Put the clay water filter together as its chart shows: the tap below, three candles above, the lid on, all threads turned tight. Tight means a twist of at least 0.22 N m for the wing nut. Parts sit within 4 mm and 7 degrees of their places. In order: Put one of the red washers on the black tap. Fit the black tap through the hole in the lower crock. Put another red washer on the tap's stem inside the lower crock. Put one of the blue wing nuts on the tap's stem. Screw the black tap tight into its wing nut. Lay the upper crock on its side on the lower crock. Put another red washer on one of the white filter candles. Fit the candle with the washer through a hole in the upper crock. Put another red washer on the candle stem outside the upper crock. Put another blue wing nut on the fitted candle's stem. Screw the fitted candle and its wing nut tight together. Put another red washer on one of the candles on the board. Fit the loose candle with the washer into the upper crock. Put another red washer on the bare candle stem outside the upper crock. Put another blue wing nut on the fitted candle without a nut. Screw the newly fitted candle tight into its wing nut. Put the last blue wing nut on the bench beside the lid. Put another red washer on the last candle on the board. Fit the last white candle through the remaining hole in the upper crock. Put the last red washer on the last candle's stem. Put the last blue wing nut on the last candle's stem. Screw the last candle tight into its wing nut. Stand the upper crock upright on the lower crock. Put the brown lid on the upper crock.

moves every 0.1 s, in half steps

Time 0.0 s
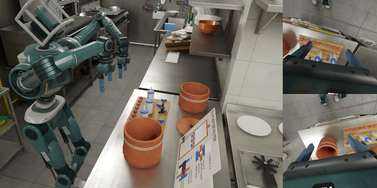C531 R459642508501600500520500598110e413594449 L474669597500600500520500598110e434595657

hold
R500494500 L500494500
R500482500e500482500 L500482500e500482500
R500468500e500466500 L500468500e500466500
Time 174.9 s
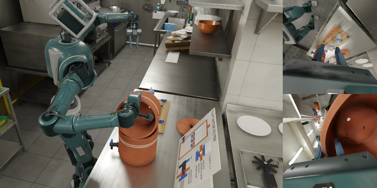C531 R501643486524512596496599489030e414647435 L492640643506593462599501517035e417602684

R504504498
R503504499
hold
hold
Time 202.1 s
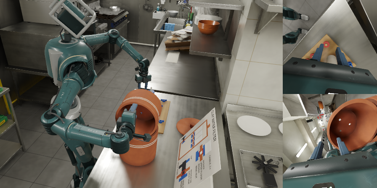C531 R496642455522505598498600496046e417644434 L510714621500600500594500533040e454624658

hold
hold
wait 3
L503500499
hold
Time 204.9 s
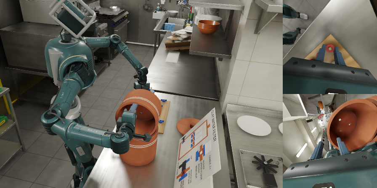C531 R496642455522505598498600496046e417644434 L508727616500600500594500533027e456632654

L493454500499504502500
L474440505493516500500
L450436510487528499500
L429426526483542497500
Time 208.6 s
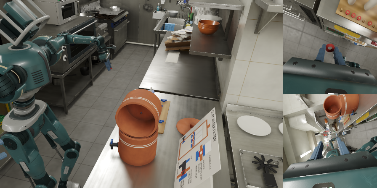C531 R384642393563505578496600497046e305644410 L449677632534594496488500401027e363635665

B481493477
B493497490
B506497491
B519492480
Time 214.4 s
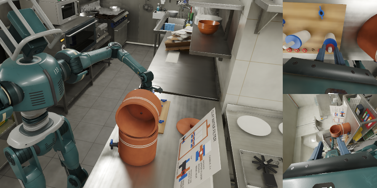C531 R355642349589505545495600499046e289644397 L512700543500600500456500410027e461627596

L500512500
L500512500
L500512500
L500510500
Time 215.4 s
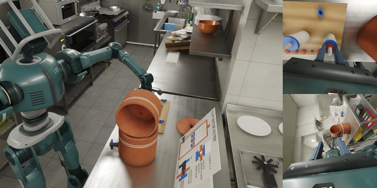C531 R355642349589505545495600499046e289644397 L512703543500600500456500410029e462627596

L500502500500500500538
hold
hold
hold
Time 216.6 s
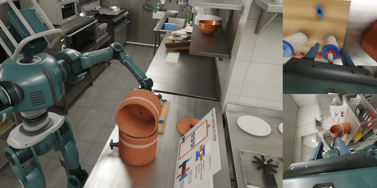C531 R355642349589505545495600499046e289644397 L512712543500600500456500410067e464628594

hold
L500500500500500500500
L500498500500500500460
L500498500500500500460
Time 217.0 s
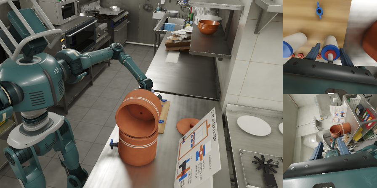C531 R355642349589505545495600499046e289644397 L512712543500600500456500410058e464628594

L500500500500500500460
L500500500500500500460
L502500501500500500490
L502500501500500500490
L500500500500500500490
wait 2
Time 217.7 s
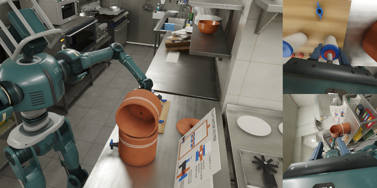C531 R355642349589505545495600499046e289644397 L512712543500600500456500410049e464628594

hold
hold
R511480502490496501526 L500480500
R526456503477492503500 L498462496498496503500
R546438508462486506500 L486460487493486508500
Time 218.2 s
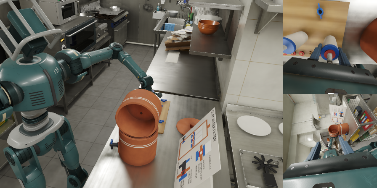C531 R359636350587512548494599487065e290643395 L511707543499600499459499409049e463627595

R565430512453478505500 L471470478485474514500
R587438521448468502500 L454482464477454524500
R602456532446460496500 L439490453471438534500
R605480545451454488500 L431490444470432543500
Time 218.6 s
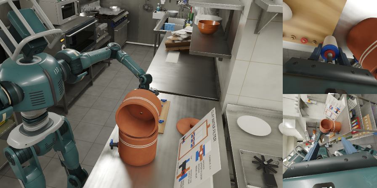C531 R375625354575531558500589454072e299635383 L502704536485597482489480403049e460628598

R604502556457450482500 L430486441473430547500
R595526567467450476500 L427484439479428552500
R586544576475452471500 L424482435483428557500
R574558583482456467500 L421482433487430562500
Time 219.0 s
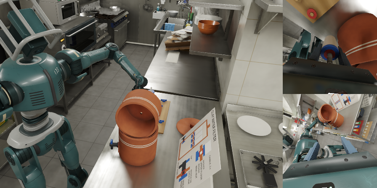C531 R398630370554537575539569438072e310630374 L485700521466580450555474421049e456630601

R563566586489458463500 L418480431490430564500
R550574589494464459500 L412478428495432569500
R536578588497470457500 L412478425499434573500
R526584590502476453500 L407478420501438577500
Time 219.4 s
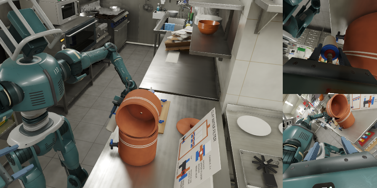C531 R409646390542526587572549450072e315628371 L466696505461558429591512460049e453631603

R518586587506484450500 L407480418503442578500
R509590584507492448500 L407484413504446584500
R501592577505500447500 L410486408503454585500
R493590563503508451500 L416490407502464587500
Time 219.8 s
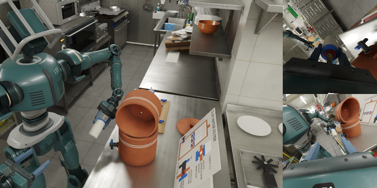C531 R410665407544505590588520456072e319630369 L447692486460535415574567493049e459632598

R490584550502512457500 L422496408501472586500
R490570533499512467500 L428502405501482589500e559586419
R491556523497512477500 L432506402499492590500e549604408
R494532510498508487500 L439506397496502581500e540606391
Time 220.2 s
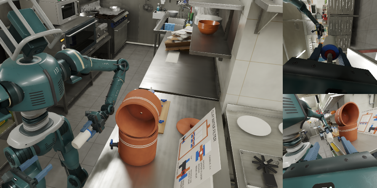C531 R408679414551495586586501449072e322633367 L432692466455508411518598500049e472648581

R498512503 L446508394496512567500
R500502500 L450504387495520536500
L455496383494524506500
L463468402499514490500
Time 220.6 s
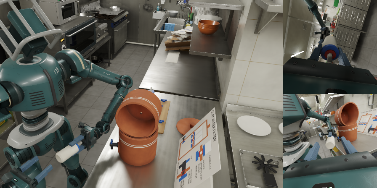C531 R408680414552495585586500448072e323634367 L422692443442496418497600497049e479662554

L474436429506500490500
L491428464510490492500
L506440490510488494500
L509464501506490497500
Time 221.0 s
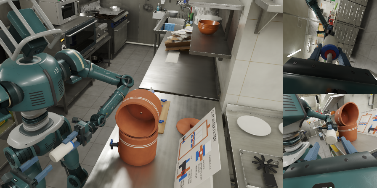C531 R408680414552495586586500448072e323634367 L421679436448505415502600505049e481660549

hold
L500498500498500499500
hold
L500498500
hold
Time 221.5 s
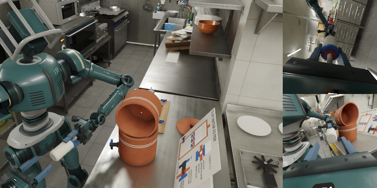C531 R408680414552495586586500448072e323634367 L421679436449505414503600505049e481660551

hold
R514502515
R527506532497500501500
R534506545
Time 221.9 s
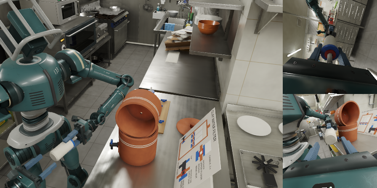C531 R412681419552496586586500448072e325635366 L421679436449505414503600505049e481660551

R535502548e538504487
R529500545e537504489
R521498535
R511500520
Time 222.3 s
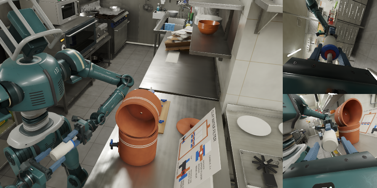C531 R417681427552496586586500448072e332636364 L421679436449505414503600505049e481660551

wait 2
R500500500500500500460
R500500500500500500460
R500500500500500500460
hold
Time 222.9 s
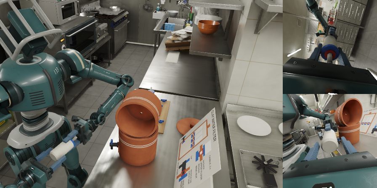C531 R418681428552496586586500448067e333636364 L421679436449505414503600505049e481660551

hold
R499500502500500500460
R499500502500500500460
R500500500500500500490
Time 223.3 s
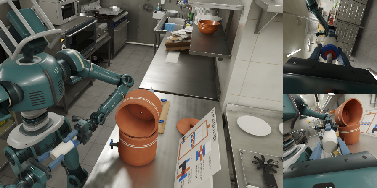C531 R418681428552496586586500448049e333636364 L421679436449505414503600505049e481660551

R500500500500500500490 L500500500500500500521
R500500500500500500490
hold
hold
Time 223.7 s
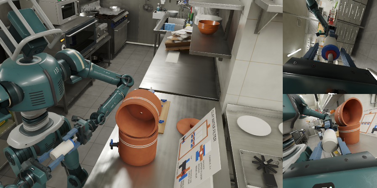C531 R418681428552496586586500448049e333636364 L421679436449505414503600505070e481660551

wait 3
R500498500
hold
hold
R500498500 L513498521
L525496545
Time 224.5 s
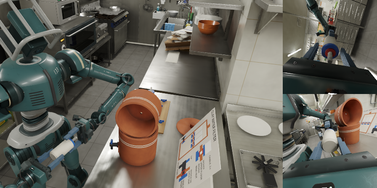C531 R418681428552496586586500448049e333636364 L423678439449506414503600505070e481659552

L537496563
L542496571499500502471
L544506575493492500500
L542520575488484500500
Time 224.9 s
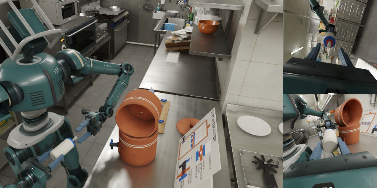C531 R418681428552496586586500448049e333636364 L432679454452503412502600502055e480648567

L542546583486470496500
L545568586490462489500
L546580592506462478500
L546576596523470469500
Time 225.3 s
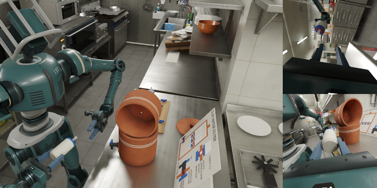C531 R418681428552496586586500448049e333636364 L442693473477505403513599502041e466651587

L536562609537486464500
L523544615542502464500
L514524608536514470500
L508510593527518478500
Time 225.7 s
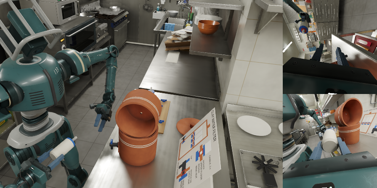C531 R418681428552496586586500448049e333636364 L447702496480536409537589527041e455633601

L507506587522520483500
L510504601525526480500
L517504621531534474500
L529506628534540469500
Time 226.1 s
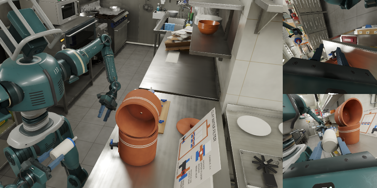C531 R418681428552496586586500448049e333636364 L449702516472554420555577533041e443618607

L544508623536544466500
L565512607541544461500
L580518589544544456500
L592524561547542456500
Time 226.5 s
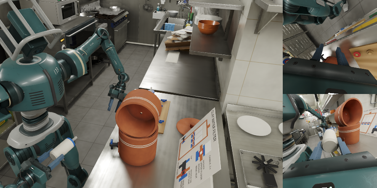C531 R418681428552496586586500448049e333636364 L464706541473585455586542528041e439609607

L599528537549540457500
L600532512549536459500
L595532495545532463500
L580526486536526470500
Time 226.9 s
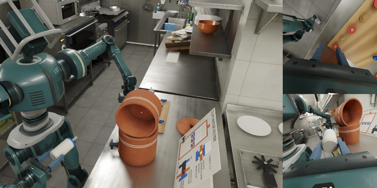C531 R418681428552496586586500448049e333636364 L485712543493599491599509513041e450619604

L559520486527518478500
L531512490514510487500
L510504494505504496500
hold
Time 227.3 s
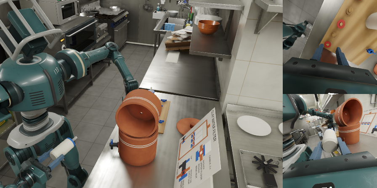C531 R418681428552496586586500448049e333636364 L491714542500600500600500508041e455629601

hold
hold
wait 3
L497516494
L494534487
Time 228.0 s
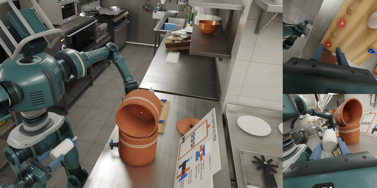C531 R418681428552496586586500448049e333636364 L490716541500600500600500507041e455630601

L492546486
L494548490
L497542494
L498534496
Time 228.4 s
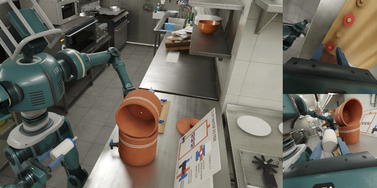C531 R418681428552496586586500448049e333636364 L489726539500600500600500508041e457637599

L500518500
hold
hold
L500500500500500500460
L500500500
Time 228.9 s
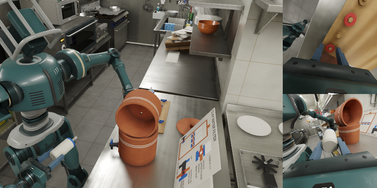C531 R418681428552496586586500448049e333636364 L489727538500600500600500508041e458638598

hold
hold
hold
hold
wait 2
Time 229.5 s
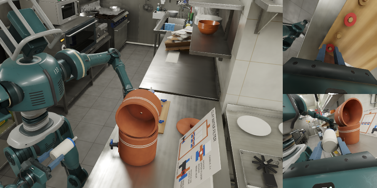C531 R418681428552496586586500448049e333636364 L489727538500600500600500508026e458638598

R500472500 L500478500
R500440500 L502458497496500500500
R500408500 L507452488479498504500
R501388498 L515456479462496510500
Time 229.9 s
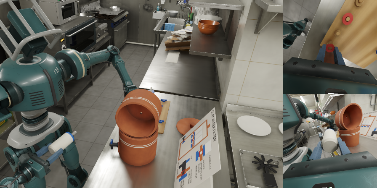C531 R418672428552497586586500448049e327633366 L489722538499600497600501508026e456633600

R503374495 L523452469447492515500
R506372494 L526448464436490518500
R513374498 L529442462432490521500
R521376503 L531438463431490520500
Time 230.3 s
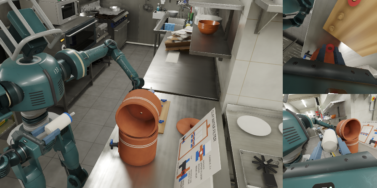C531 R419642427552497586586499448049e318629369 L495709531488587453598519510026e453625602

R542388515499498497500 L531434463430492521500
R563402530497496494500e577470471 L531432463429492523500
R591430535491494483500e616462464 L534428462428494525500
R615462530485492475500e641462469 L534428466429496523500
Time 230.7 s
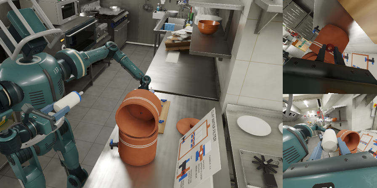C531 R429623431550497587587495450049e333623364 L501697524481556419593536502026e455630601

R626486511482492471500 L532430470431496522500
R630496492482492471500 L530432473436496523500
R630504476485492470500 L523446481448498521500
R629512466485492470500e628508519 L517462487461500515500
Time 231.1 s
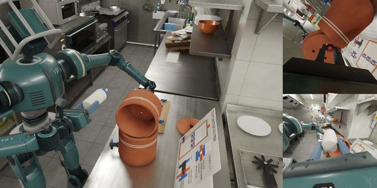C531 R459620432542500591586468460049e364620362 L508681519477505403585549482026e459641596

R621528464484490468500e622516529 L508478493479500508500
R613546464483490465500e620524540
R590578469483490465500
R561608478483490465500
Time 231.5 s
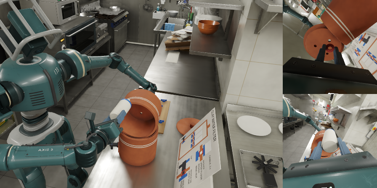C531 R483629425534502594578444473049e389625370 L509679518477495403584550478026e460644595

R533626487485488466500
R513634494486488469500
R504628498489490471500e534562534
R500620500492492474500 L500500500
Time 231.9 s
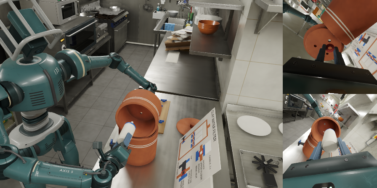C531 R487657423527504596564424486049e399640378 L509679518477495403584550478026e460644595

R497598501493492480500
R497570501495494485500
R499536502496498491500
R499514502
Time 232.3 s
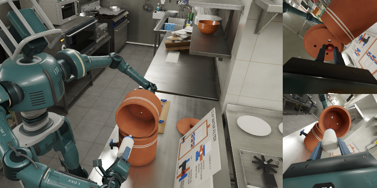C531 R487673424523506597555417492049e403649384 L509679518477495403584550478026e460644595

hold
hold
hold
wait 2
R508502521 L498492480498500499500
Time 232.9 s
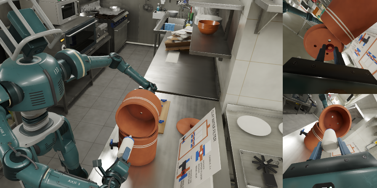C531 R487673424524506597555417492049e403649384 L509679517477495403584550478026e460644595

R520506544 L500484461
R526510562 L499480453
R528510567 L500482461499500502500
R527510569500502500500 L500490477
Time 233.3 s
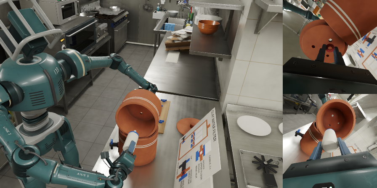C531 R493675437523506597555417492049e407651389 L509675509477494403583550477026e461645594

R525508568e524500526
R524508570e524502530 L500498500
R523506571
R522506569
